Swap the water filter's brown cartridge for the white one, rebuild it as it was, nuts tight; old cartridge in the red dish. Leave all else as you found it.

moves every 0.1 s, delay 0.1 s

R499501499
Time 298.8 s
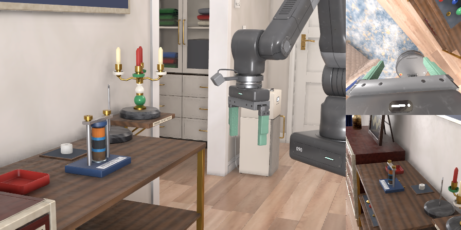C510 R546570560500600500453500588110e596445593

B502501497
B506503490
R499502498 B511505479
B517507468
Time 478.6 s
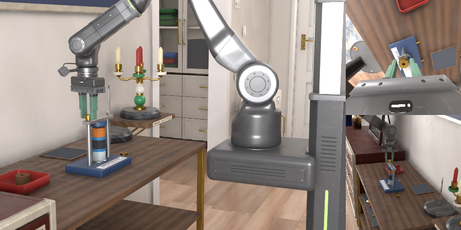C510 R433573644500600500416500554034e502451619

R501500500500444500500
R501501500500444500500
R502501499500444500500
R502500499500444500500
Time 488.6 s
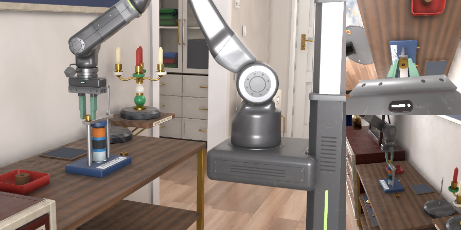C510 R432573644500600500406500535025e502451619

R503501500500557500500
R503501500500556500500
R503501500500556500500
R503501500500556500500
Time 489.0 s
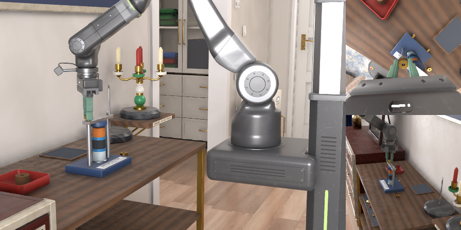C510 R432573644500600500473500596025e502451619

R503501500500556500500
R503501499500556500500
R503501499500556500500
R503501499500556500500
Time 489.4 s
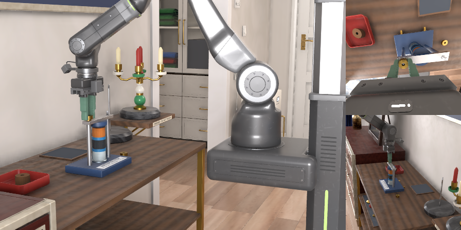C510 R432573644500600500554500584025e502451619

R503501499500557500500
R503501499500557500500
R502501499500556500500
R502501499500556500500
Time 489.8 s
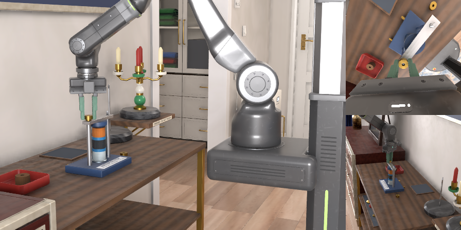C510 R432573644500600500596500527025e502451619

R502501499500556500500
R502501499500556500500
R502501499500556500500
R502501499500556500500
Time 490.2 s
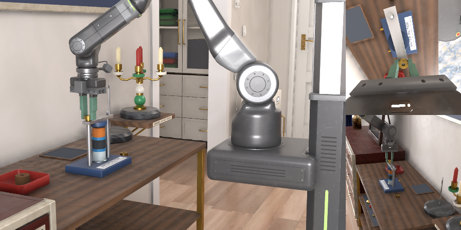C510 R433573644500600500579500438025e502451619

R501501499500555500500
R501501499500538500500
hold
R501501499500503500500
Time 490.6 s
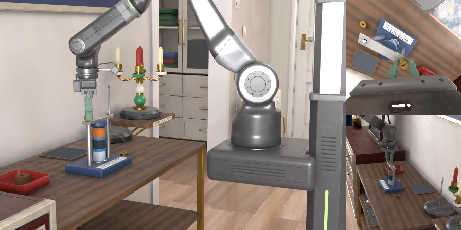C510 R433573644500600500517500402025e502451619

hold
hold
R501501499500500500510
R501501499500500500509
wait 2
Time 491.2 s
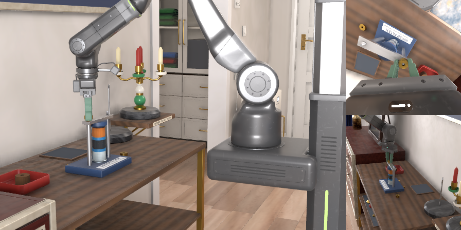C510 R433573644500600500515500401025e502451619

hold
hold
R502500500500498500500
R502500500500482500500
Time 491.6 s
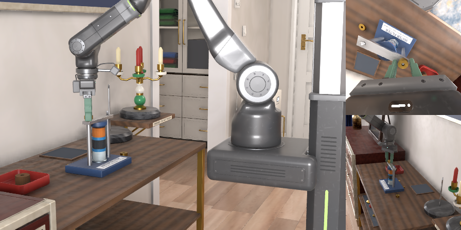C510 R433573644500600500515500401034e502451619

R501500500500462500500
R501500500500451501500
R501500500500449501500
R502500500500449500500
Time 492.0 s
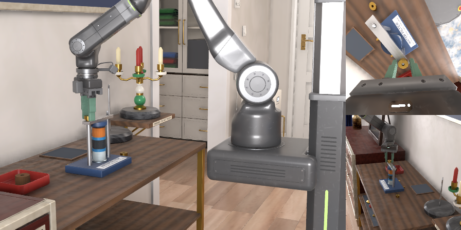C510 R433573644500600500565500424034e502451619

R501500500500448500500
R501500499500448500500
R501500499500448500500
R502500500500448500500
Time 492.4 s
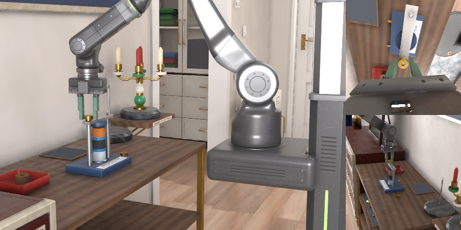C510 R433573644500600500600500491034e502451619

R501501500500449500500
R501501500500449500500
R501500499500448500500
R502500499500448500500
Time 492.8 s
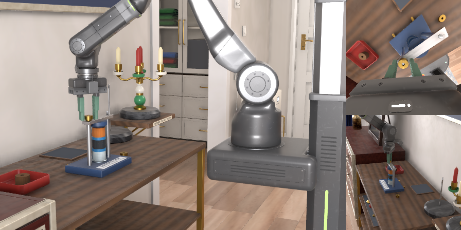C510 R433573644500600500578500563034e502451619

R502500500500448500500
R501500500500448500500
R501500500500448500500
R501501499500448500500
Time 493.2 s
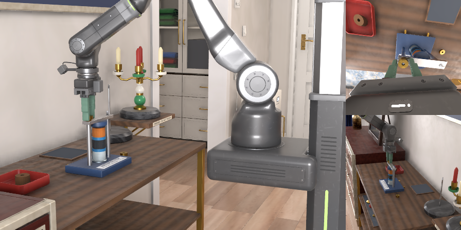C510 R433573644500600500512500599034e502451619

R502501499500449500500
R502500500500449500500
R501500500500449501500
R501500500500465501500
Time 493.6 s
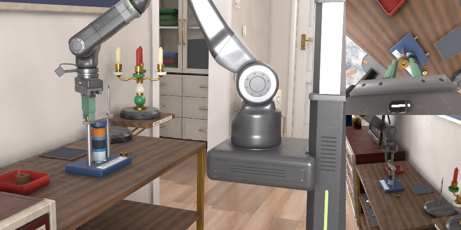C510 R433573644501600500440501580034e502451619

R502500500500486500500
hold
hold
R501501499500500500466
hold
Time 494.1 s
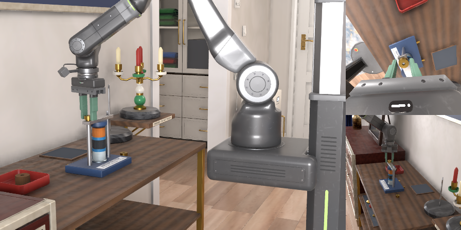C510 R433573644500600500424501565034e502451619

hold
R501500500
R502500499500502500500
R502500499500517500500
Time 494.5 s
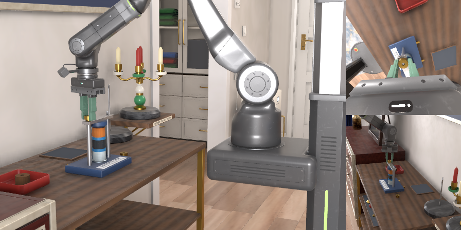C510 R433573644500600500424501564025e502451619

R502500499500536500500
R502500499500547500500
R502500499500550500500
R502500499500550500500
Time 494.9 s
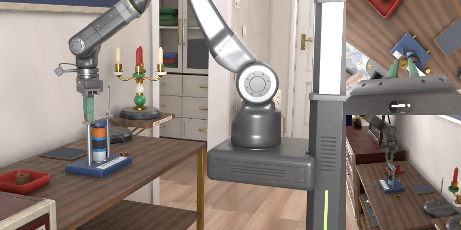C510 R433573644500600500458500591025e502451619

R502500499500550500500
R502500499500550500500
R502500500500550500500
R502500500500550500500
